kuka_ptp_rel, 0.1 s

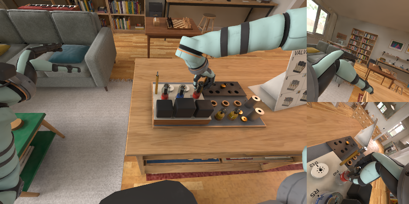R joints 117 65 -112 107 -130 120 -68, 481 -297 155, 0 -1 -100, -6 -100 1, 25, tips 13 20 104, 18 58 105, 4 57 105. L joints 38 32 -1 143 49 -95 123, 489 151 325, 59 -75 -30, -81 -53 -25, 81, tips 13 10 103, 18 -89 104, 3 -89 105. Torso joints 216. Base. Camera 153 -15 513, 61 -15 -78, -19 -98 3

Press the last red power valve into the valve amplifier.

R: GRIP(10.0)
